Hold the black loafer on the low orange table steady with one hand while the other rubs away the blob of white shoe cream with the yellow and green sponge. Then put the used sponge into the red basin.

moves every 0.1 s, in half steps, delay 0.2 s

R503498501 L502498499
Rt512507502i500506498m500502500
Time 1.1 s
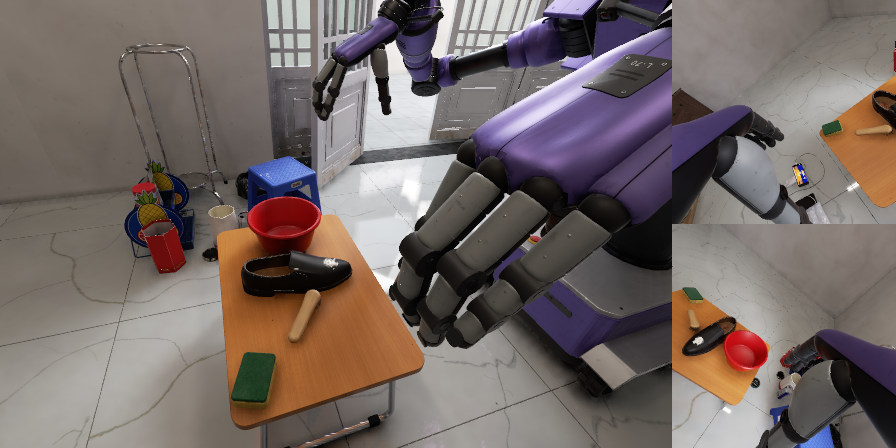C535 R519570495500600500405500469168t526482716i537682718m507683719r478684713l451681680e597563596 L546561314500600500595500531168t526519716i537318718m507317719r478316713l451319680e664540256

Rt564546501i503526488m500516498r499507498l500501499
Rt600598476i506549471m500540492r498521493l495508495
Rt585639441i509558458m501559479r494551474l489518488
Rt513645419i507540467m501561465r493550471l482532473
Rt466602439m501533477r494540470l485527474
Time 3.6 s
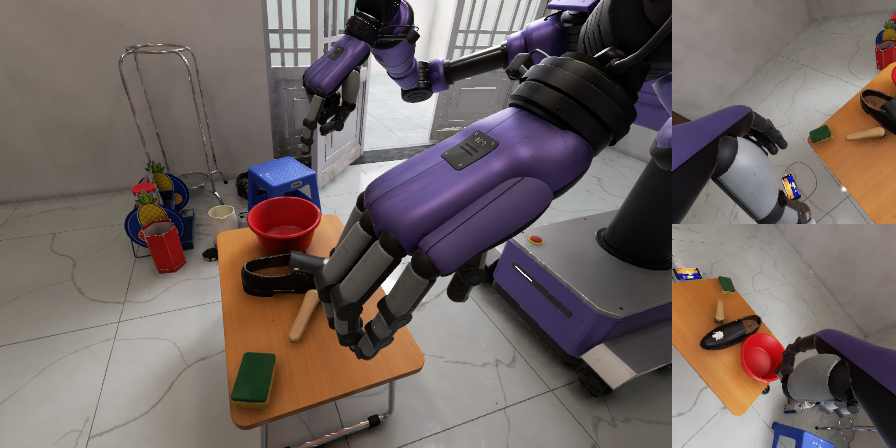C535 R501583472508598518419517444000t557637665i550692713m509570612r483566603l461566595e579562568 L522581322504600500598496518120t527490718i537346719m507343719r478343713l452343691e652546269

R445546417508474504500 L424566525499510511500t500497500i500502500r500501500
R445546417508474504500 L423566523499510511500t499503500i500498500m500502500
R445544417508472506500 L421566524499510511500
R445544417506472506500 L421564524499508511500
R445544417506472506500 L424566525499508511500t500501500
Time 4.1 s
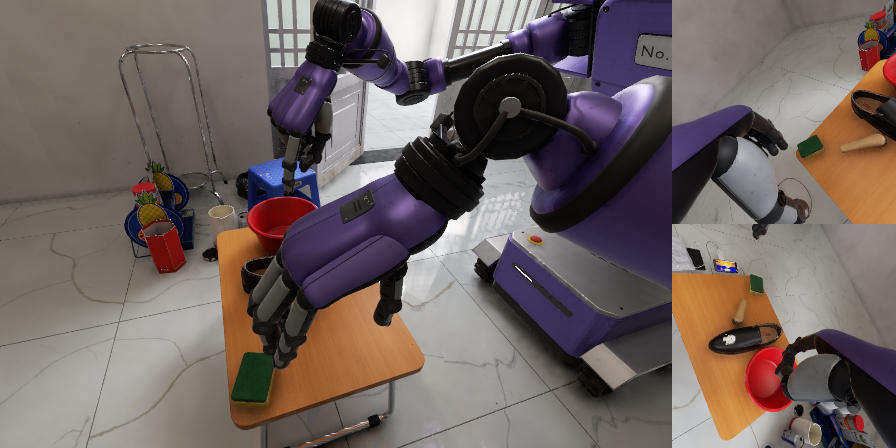C535 R486596450508594532438530428000t557637665i550692713m509570612r483566603l461566595e568557540 L500600329505600500600495506115t526488718i537347719m507346719r478346713l452342691e641550283

R446546419508472506500 L424566525500508513500
R449542422506474506500 L427562522498508513500e466514570
R454536431505478509500 L435552519495506512500e466508570
R463526445503482510500 L449538517496504514500e470510562
R474518460499486511500 L466528511
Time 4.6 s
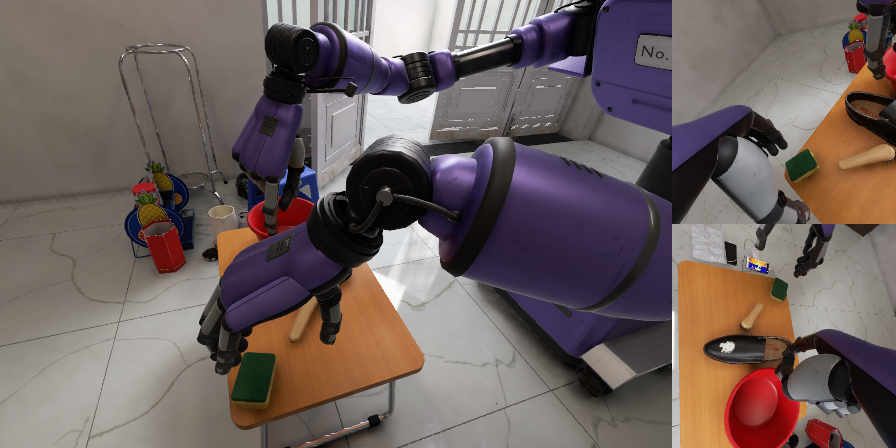C535 R471608430504590544459542419000t557637665i550692713m509570612r483566603l461566595e564545507 L480618335505600501600495495116t526489718i537347719m507346719r478346713l452342691e629549303

R484508478497490511500 L480512502497498511500
R496502493 L494502502
hold
hold
hold
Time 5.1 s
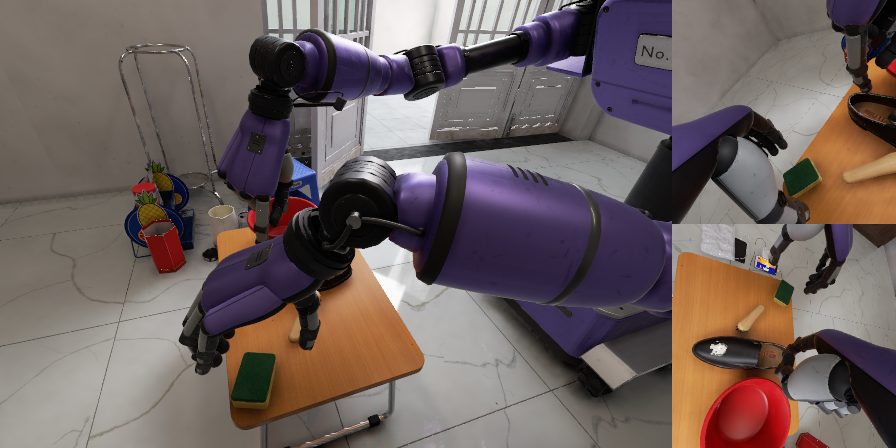C535 R466611424498589545464542417000t557637665i550692713m509570612r483566603l461566595e565543499 L475622337501600500600499494116t526489718i537347719m507346719r478346713l452342691e627549308

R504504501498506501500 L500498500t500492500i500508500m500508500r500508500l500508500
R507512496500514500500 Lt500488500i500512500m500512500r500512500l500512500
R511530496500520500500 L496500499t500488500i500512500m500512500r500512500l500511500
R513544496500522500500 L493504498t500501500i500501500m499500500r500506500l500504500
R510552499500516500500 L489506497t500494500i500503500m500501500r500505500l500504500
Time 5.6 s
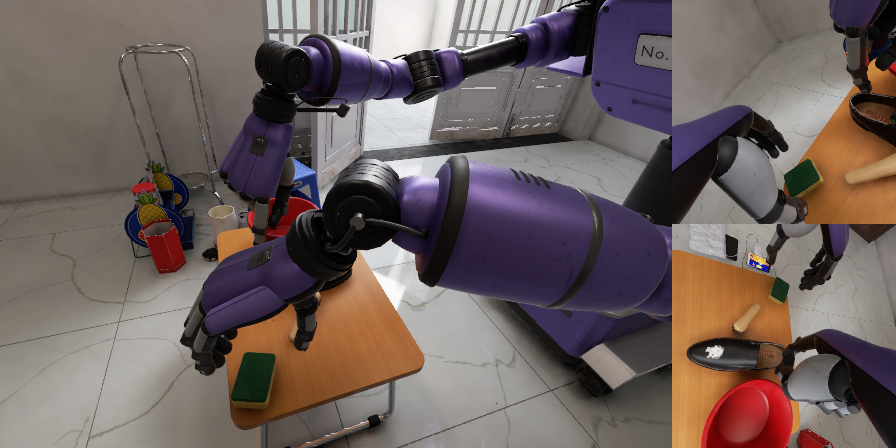C535 R467615424501589545456541420000t557637665i550692713m509570612r483566603l461566595e565546500 L474622336500600500600500494094t526479718i537358719m507358719r478357713l452355691e627550309

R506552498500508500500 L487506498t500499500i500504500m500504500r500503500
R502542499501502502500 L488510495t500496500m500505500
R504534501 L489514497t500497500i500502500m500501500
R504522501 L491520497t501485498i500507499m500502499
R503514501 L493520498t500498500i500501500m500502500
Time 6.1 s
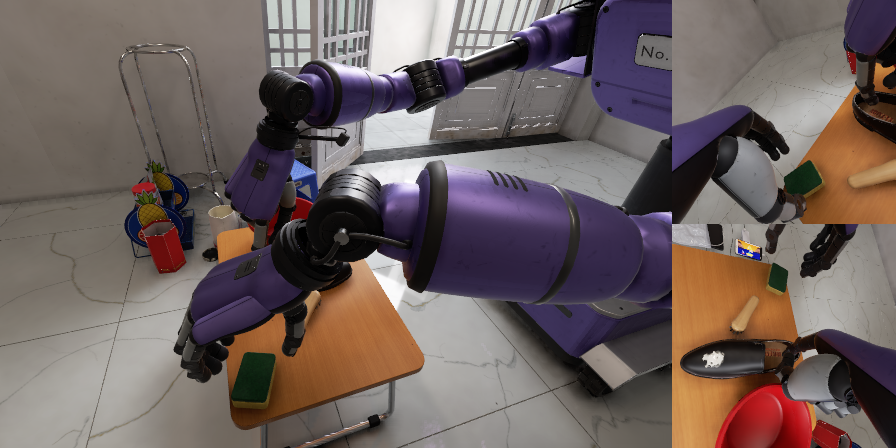C535 R469628423506589545449541424000t557637665i550692713m509570612r483566603l461566595e567551498 L470627335502600501600498494087t526475718i536362719m507361719r478362713l452359691e623547316

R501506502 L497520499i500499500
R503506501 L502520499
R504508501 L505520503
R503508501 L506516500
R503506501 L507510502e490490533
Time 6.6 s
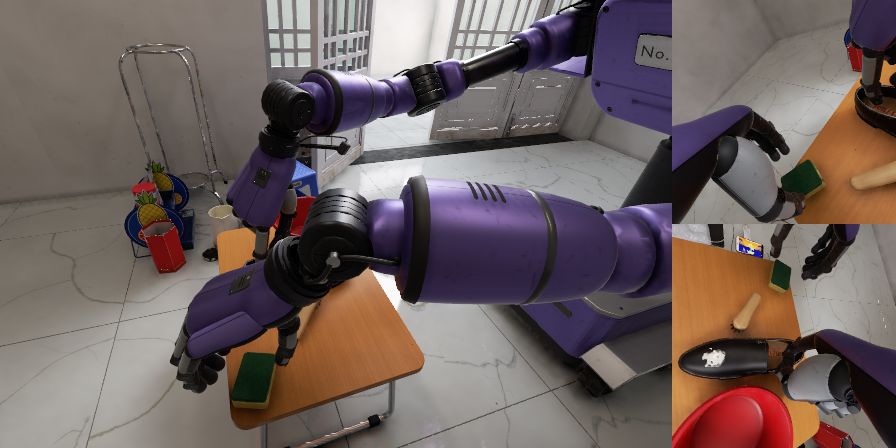C535 R469631423505589545449541424000t557637665i550692713m509570612r483566603l461566595e568553498 L468633335501600500600499494084t526473718i536363719m507363719r478362713l452359691e622547322

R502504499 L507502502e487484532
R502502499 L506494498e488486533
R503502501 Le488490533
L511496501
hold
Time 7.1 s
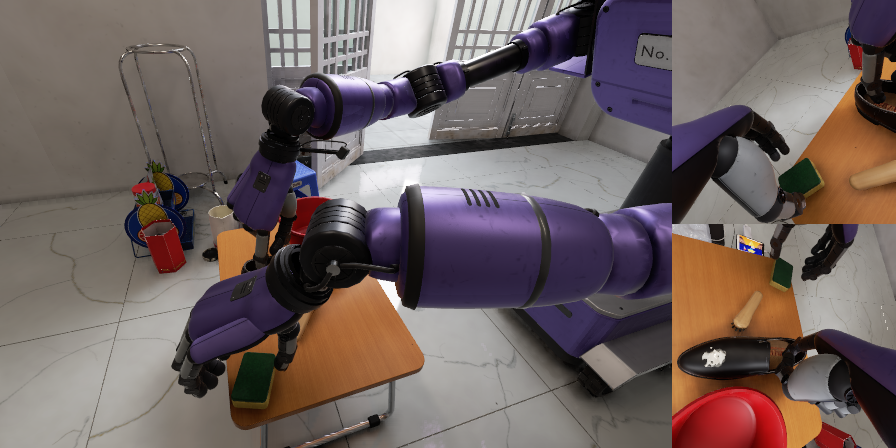C535 R469633423505589545449541424000t557637665i550692713m509570612r483566603l461566595e568554498 L467636335500600500600500494084t526473718i536363719m507363719r478362713l452359691e621546321

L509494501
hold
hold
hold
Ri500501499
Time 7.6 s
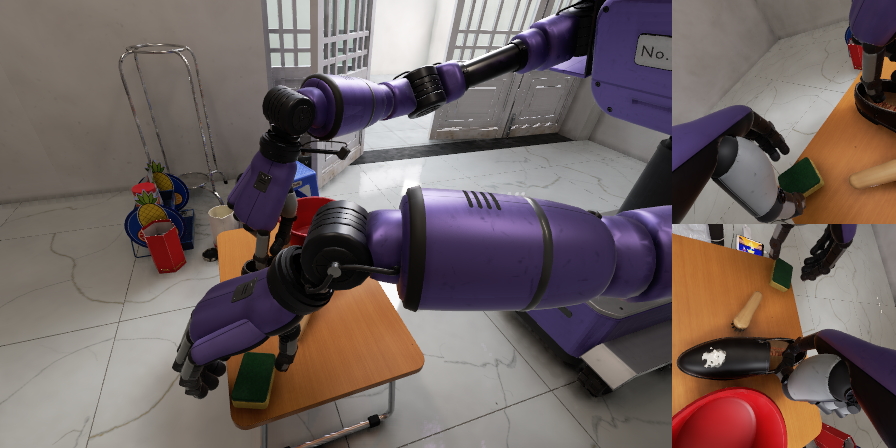C535 R469633423504590544449540424000t557637665i550692713m509570612r483566603l461566595e568554498 L467636335500600500600500494084t526473718i536363719m507363719r478362713l452359691e622546321

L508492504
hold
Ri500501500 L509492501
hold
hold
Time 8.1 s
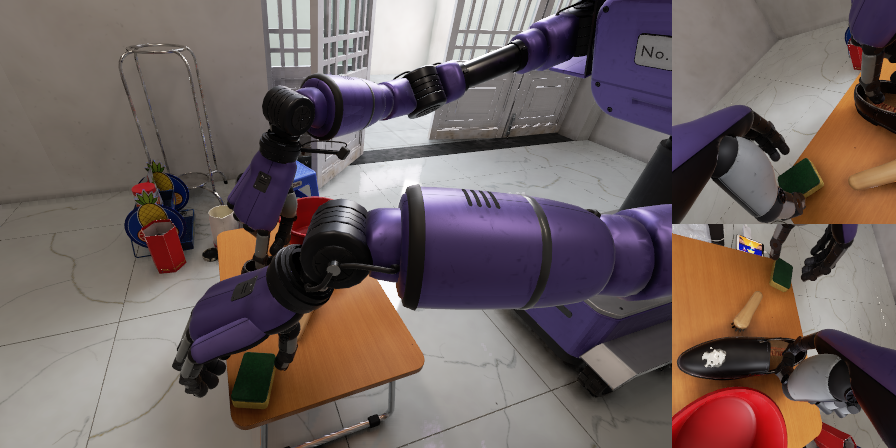C535 R469633423505589544449540424000t557637665i550692712m509570612r483566603l461566595e568554498 L467635335500600500600500494084t526473718i536363719m507363719r478362713l452359691e622546321

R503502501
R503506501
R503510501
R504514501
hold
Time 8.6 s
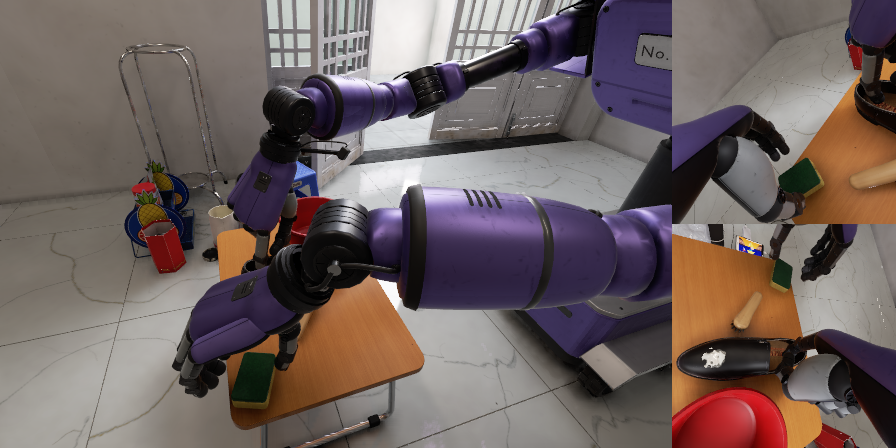C535 R468634423504590543449539423000t557637665i550691713m509570612r483566603l461566595e568555499 L467635335500600500600500494084t526473718i536363719m507363719r478362713l452359691e622546321

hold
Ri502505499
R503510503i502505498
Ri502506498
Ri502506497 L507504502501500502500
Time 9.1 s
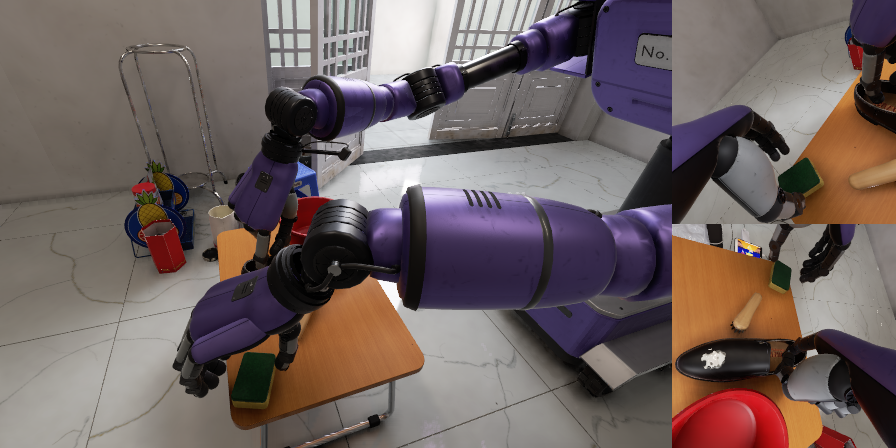C535 R469634423503591542449538423000t557637665i549690714m509570612r483566603l461566595e569556501 L468635335500600500600500494084t526473718i536363719m507363719r478362713l452359691e622546321

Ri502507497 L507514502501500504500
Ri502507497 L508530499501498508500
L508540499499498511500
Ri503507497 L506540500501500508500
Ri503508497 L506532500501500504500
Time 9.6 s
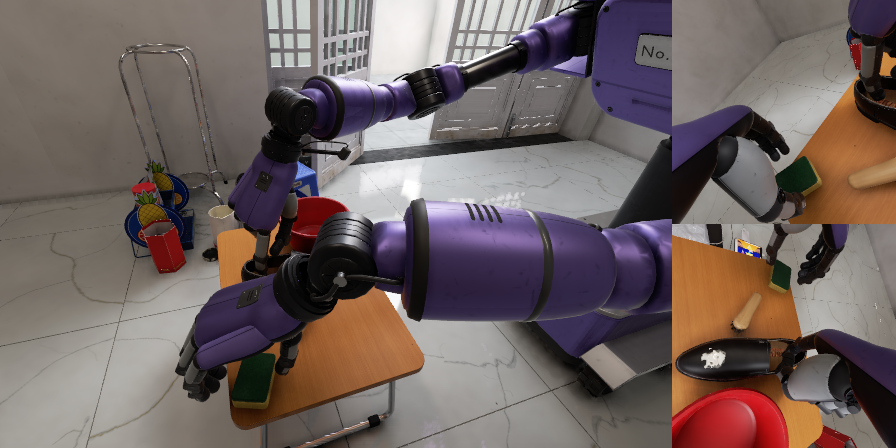C535 R469634423504591542449538423000t557637665i550690713m509570612r483566603l461566595e569556501 L467642335495600500600505495084t526473718i536363719m507363719r478362713l452359691e625552317

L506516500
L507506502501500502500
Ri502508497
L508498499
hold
